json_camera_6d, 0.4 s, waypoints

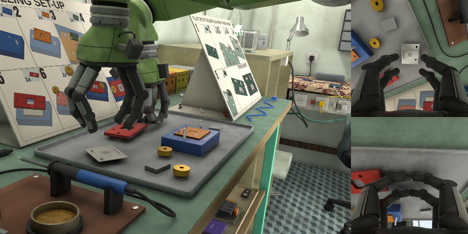R -54 17 812, 10 98 18, 36 -20 91, 8, tips 18 -12 130, 18 12 131, -18 6 130, -18 -6 130. L -113 5 583, -8 97 24, -82 8 -57, 45, tips 18 31 146, 18 -30 146, -18 -30 146, -18 30 146. Base. Camera 222, 8 -97 -24
{"right": {"position": [-0.054, 0.017, 0.812], "rotation": [-0.929, 0.028, 0.368, 0.356, -0.203, 0.912], "gripper": 0.008, "thumb": [0.018, -0.012, 0.130], "index": [0.018, 0.012, 0.131], "middle": [-0.018, 0.006, 0.130], "ring": [-0.018, -0.006, 0.130]}, "left": {"position": [-0.113, 0.005, 0.583], "rotation": [0.568, 0.244, -0.786, -0.819, 0.076, -0.569], "gripper": 0.045, "thumb": [0.018, 0.031, 0.146], "index": [0.018, -0.030, 0.146], "middle": [-0.018, -0.030, 0.146], "ring": [-0.018, 0.030, 0.146]}, "base": [0.000, 0.000, 0.000]}

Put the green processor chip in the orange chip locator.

{"right": {"position": [-0.049, -0.013, 0.804], "rotation": [-0.929, 0.034, 0.369, 0.355, -0.203, 0.913], "gripper": 0.000, "thumb": [0.018, -0.010, 0.130], "index": [0.018, 0.007, 0.129], "middle": [-0.018, 0.004, 0.129], "ring": [-0.018, -0.004, 0.129]}, "left": {"position": [-0.113, 0.005, 0.583], "rotation": [0.568, 0.244, -0.786, -0.819, 0.076, -0.569], "gripper": 0.045, "thumb": [0.018, 0.031, 0.146], "index": [0.018, -0.030, 0.147], "middle": [-0.018, -0.030, 0.147], "ring": [-0.018, 0.030, 0.147]}, "base": [0.000, 0.000, 0.000]}
